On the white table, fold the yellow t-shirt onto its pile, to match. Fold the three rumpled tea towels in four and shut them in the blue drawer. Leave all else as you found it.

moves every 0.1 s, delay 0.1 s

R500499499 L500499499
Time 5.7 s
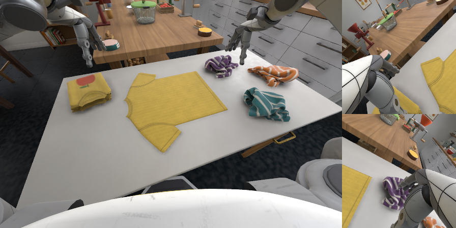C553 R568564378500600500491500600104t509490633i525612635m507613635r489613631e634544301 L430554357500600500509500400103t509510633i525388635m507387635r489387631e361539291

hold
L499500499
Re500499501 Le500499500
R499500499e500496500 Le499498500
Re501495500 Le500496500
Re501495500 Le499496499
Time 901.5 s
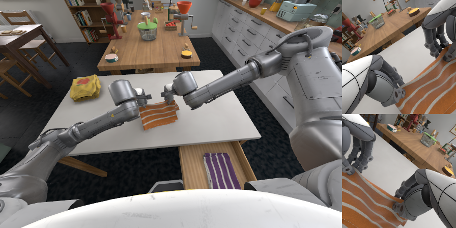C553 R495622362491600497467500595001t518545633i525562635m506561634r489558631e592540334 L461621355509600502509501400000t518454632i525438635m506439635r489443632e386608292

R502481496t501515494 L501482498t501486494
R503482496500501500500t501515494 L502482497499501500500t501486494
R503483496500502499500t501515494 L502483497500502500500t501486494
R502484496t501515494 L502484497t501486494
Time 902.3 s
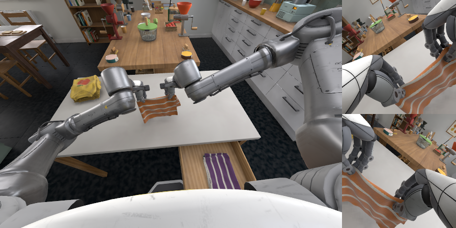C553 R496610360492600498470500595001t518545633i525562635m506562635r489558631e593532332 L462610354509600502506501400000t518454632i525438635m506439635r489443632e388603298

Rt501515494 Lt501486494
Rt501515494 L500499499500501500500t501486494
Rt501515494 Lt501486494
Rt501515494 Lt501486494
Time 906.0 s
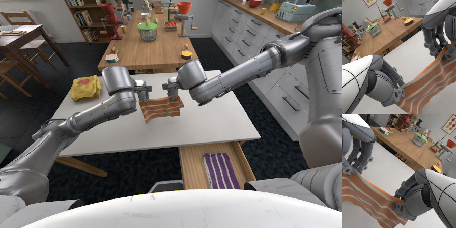C553 R501608354491600499476499597001t518545633i525562635m506562635r489558631e598531330 L467608350508600501500501400000t518454632i525439635m506439635r489443632e390603300

R507496491t501515494 L507497494500503500500t501486494
R504497493500501500500t501515494 L505497496t501486494
R502498496t501515494 Lt501486494
Rt501515494 Lt501486494
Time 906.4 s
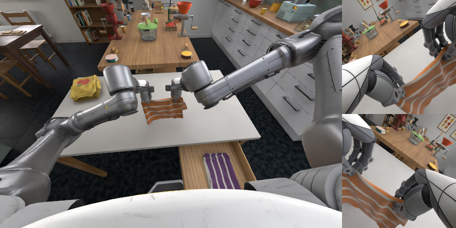C553 R504606351490600500479499598001t518545633i525562635m506562635r489558631e599530329 L470606348508600501497501400000t518454632i525439635m506439635r489443632e392602302

Rt501515494 Lt501486494
Rt501515494 Lt501486494
Rt501515494 Lt501486494
Rt501515494 Lt501486494 B498501495
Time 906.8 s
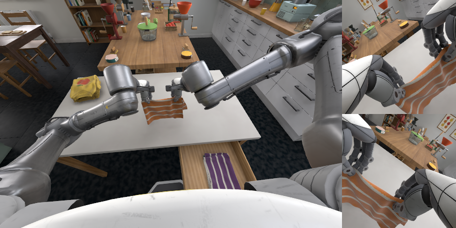C553 R504606351491600499479499598001t518545633i525562635m506562635r489558631e599530329 L470606348508600501497501400000t518454632i525439635m506439635r489443632e392602302

Rt501515494 Lt501486494 B494503487
Rt501515494 Lt501486494 B489505476
Rt501515494 Lt501486494 B485507466
Rt501515494 Lt501486494 B481509456
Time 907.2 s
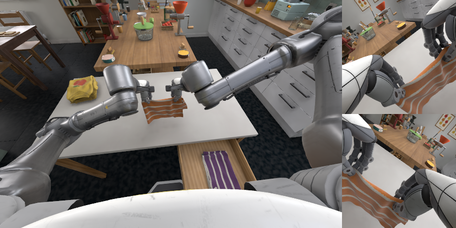C553 R504606351491600499479499598001t518545633i525562635m506562635r489558631e601530326 L470606348509600500497501400000t518454632i525439635m506439635r489443632e393602301

Rt501515494 Lt501486494 B478511447
Rt501515494 Lt501486494 B474513440
Rt501515494 Lt501486494 B471515433
Rt501515494 Lt501486494 B469517427
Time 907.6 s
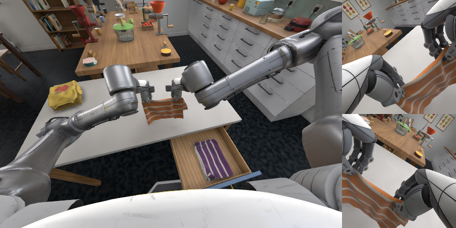C553 R504606351491600499479499598001t518545633i525562635m506562635r489558631e602530324 L470606348508600500497501400000t518454632i525439635m506439635r489443632e393602302

Rt501515494 Lt501486494 B468518423
Rt501515494 Lt501486494 B466518420
Rt501515494 Lt501486494 B466518419
Rt501515494 Lt501486494 B466518419
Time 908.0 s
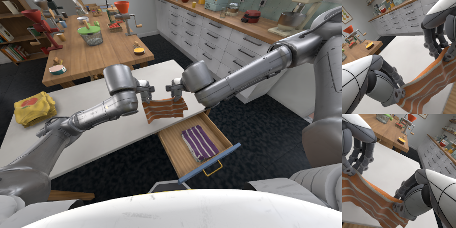C553 R504606351491600499479499598000t518545633i525562635m506562635r489558631e599530329 L470606348508600501497501400000t518454632i525439635m506439635r489443632e392602301

Rt501515494 Lt501486494 B467518421
Rt501515494 Lt501486494 B468517424
Rt501515494 Lt501486494 B469516428
Rt501515494 Lt501486494 B472514434
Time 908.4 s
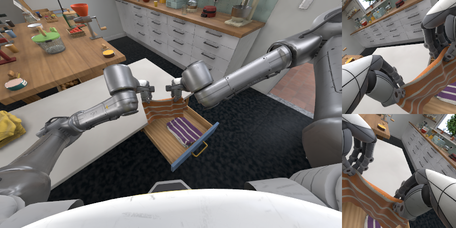C553 R504606351490600499479499598000t518545632i525562635m506562635r489558631e602530325 L470606348508600501497501400000t518454632i525439635m506439635r489443632e393602303

Rt501515494 Lt501486494 B475513441
Rt501515494 Lt501486494 B478511449
Rt501515494 Lt501486494 B482509458
Rt501515494 Lt501486494 B486507468
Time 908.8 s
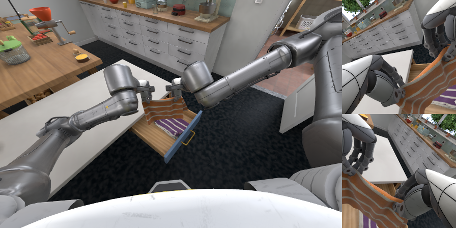C553 R504606352490600499479499598000t518545632i525562635m506562635r489558631e600530327 L470606349508600501497501400000t518454632i525439635m506439635r489443632e393602303

Rt501515494 Lt501486494 B490505478
Rt501515494i498489496 Lt501486494 B495502489
Rt501515494 Lt501486494
Rt501515494 Lt501486494
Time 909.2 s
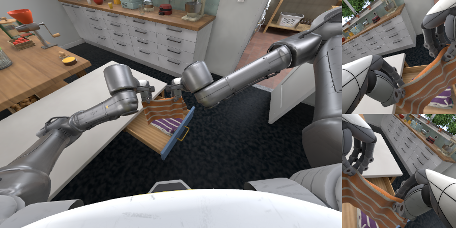C553 R504606352491600500479498598000t518545633i524562635m506562635r489558631e599530329 L470606349508600501497501400000t518454632i525439635m506439635r489443632e392603302

Rt501515494i499489496 Lt501486494
Rt501515494 Lt501486494
Rt501515494 Lt501486494
Rt501515494 Lt501486494
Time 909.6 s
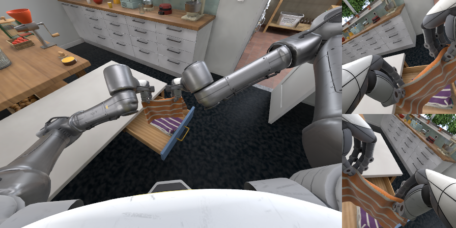C553 R504606351491600499479499598000t518545633i525562635m506562635r489558631e599530329 L470606348508600501497501400000t518454632i525439635m506439635r489443632e392602301

Rt501515494 Lt501486494
Rt501515494 Lt501486494
Rt501515494 Lt501486494
Rt501515494 Lt501486494
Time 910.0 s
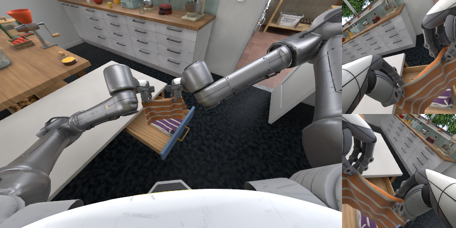C553 R504606351491600499479499598000t518545633i525562635m506562635r489558631e599530329 L470606348508600501497501400000t518454632i525439635m506439635r489443632e392602301

Rt501515494 Lt501486494
Rt501515494 Lt501486494
Rt501515494 Lt501486494
Rt501515494 Lt501486494
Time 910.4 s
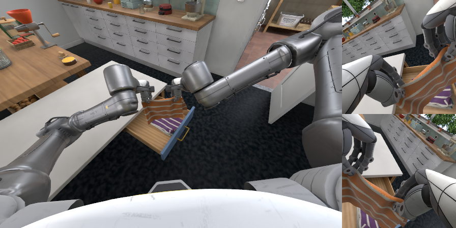C553 R504606351491600499479499598000t518545633i525562635m506562635r489558631e599530329 L470606348508600501497501400000t518454632i525439635m506439635r489443632e392602302

Rt501515494 Lt501486494
Rt501515494 Lt501486494
Rt501515494 Lt501486494
Rt501515494 Lt501486494
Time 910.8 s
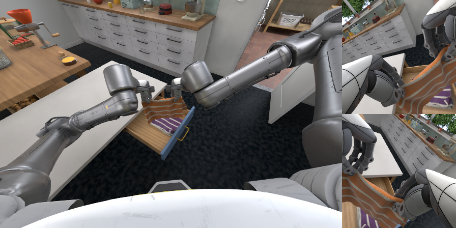C553 R504606351491600499479499598000t518545633i525562635m506562635r489558631e599530329 L470606348508600501497501400000t518454632i525439635m506439635r489443632e392602302

Rt501515494 Lt501486494
Rt501515494 Lt501486494
Rt501515494 Lt501486494
Rt501515494 Lt501486494
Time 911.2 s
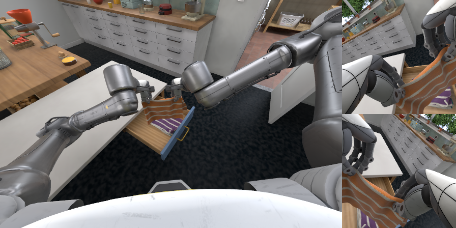C553 R504606351491600499479499598000t518545633i525562635m506562635r489558631e599530329 L470606348508600501497501400000t518454632i525439635m506439635r489443632e392602302

Rt501515494 Lt501486494
Rt501515494 Lt501486494
R500499500t501515494 L500499500t501486494
R501499504500501500500t501515494 L501500505500501500500t501486494
